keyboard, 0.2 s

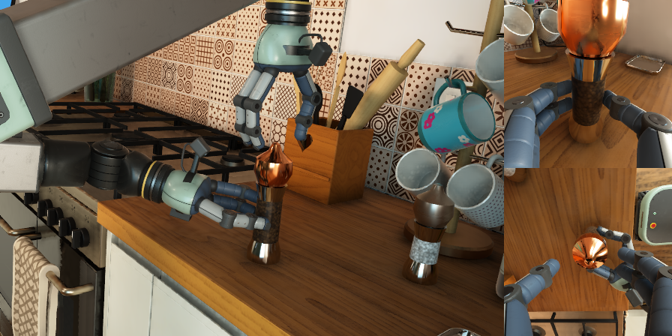R 51 126 708, 5 100 5, -79 7 -61, 69, tips 0 -43 146, 12 43 146, -12 43 146. L 43 252 709, 97 17 -16, -16 0 -99, 30, tips 0 24 145, 12 -24 146, -12 -24 146. Camera 1225, 3 25 97, 99 -11 0

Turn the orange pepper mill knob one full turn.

R> f18 k1 j1 x9 thumb 0 1 1 index 0 -1 0 middle 0 -1 0 L> x15
